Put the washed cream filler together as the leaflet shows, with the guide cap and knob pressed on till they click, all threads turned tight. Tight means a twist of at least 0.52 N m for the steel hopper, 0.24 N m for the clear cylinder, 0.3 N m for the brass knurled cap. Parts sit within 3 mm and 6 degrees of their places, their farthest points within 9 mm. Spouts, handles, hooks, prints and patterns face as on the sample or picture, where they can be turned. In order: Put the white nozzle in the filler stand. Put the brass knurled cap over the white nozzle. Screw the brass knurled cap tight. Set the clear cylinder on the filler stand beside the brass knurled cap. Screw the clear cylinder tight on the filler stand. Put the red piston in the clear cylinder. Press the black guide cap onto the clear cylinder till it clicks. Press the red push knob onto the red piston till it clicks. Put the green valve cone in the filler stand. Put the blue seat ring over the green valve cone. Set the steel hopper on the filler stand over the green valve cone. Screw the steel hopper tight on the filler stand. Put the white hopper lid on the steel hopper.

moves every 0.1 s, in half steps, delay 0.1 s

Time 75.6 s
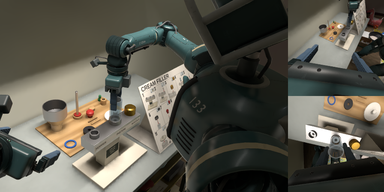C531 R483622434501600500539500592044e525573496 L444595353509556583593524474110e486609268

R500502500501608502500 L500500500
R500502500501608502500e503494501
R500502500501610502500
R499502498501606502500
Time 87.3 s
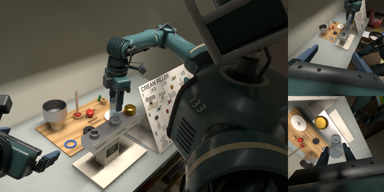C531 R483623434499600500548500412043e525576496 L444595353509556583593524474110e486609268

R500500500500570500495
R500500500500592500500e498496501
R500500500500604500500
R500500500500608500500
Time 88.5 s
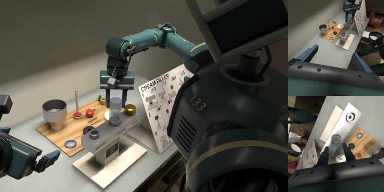C531 R483623434500600500400500508042e525574495 L444595353509556583593524474110e486609268

R499500498501608502500
R499500498501608502500
R499500498501610502500e502494499
R499500498501608502500
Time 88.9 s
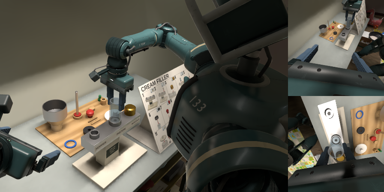C531 R483623434501600500436501577042e525574496 L444595353509556583593524474110e486609268

R497500499501608502500
R497500499501608502500
R497500499501610502500
R497500499501610502500e503492501
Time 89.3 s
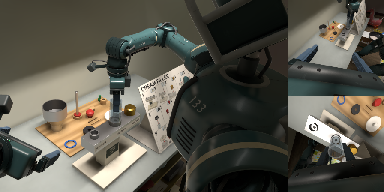C531 R483623434501600499509501600042e525575496 L444595353509556583593524474110e486609268

R498500501503602501500
R500500500501590502500
R500500500500564500500
R499500498500534500500
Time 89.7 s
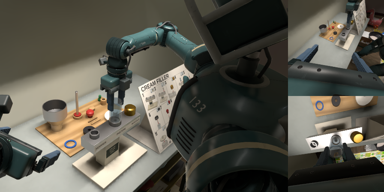C531 R483623434500600500568500573043e525574496 L444595353509556583593524474110e486609268

hold
hold
R500500500500506500514
hold
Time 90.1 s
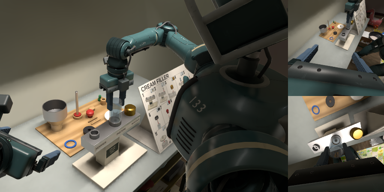C531 R483623434500600499573500569044e525574496 L444595353509556583593524474110e486609268

hold
hold
R500498500
R500486500
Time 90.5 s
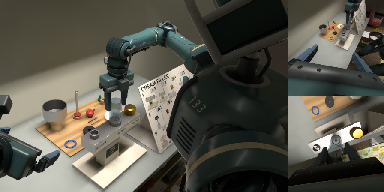C531 R483623434500600499574500567057e525574496 L444595353509556583593524474110e486609268

R500470500
R498460501
R495458504
R484474517500500504500
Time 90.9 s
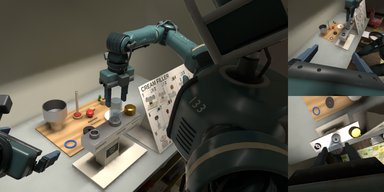C531 R483617434500600500574500567057e525571496 L444595353509556583593524474110e486609268

R471494532502500513474
R454512553505498520500
R441522568508498525500
R432530576508498527500
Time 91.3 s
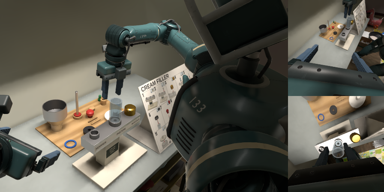C531 R476616442490599502573507568039e531573498 L444595353509556583593524474110e486609268

R430532580511498528500
R430532582511496523500
R431534584510496517500
R433536583508498507500
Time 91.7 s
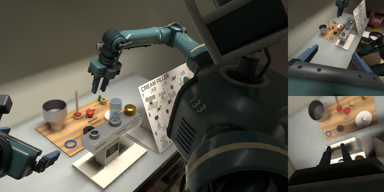C531 R461623459472596508570515570031e536576499 L444595353509556583593524474110e486609268

R435538582506498499500e478502495
R436538579503498488500
R438536578498496481500
R443538576493496477500
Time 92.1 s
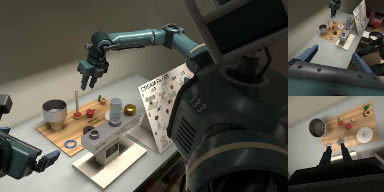C531 R447630476476597510569510571031e528577497 L444595353509556583593524474110e486609268

R446536572492498473500
R452534563490498474500
R459534553490498478500
R471530536493498486500
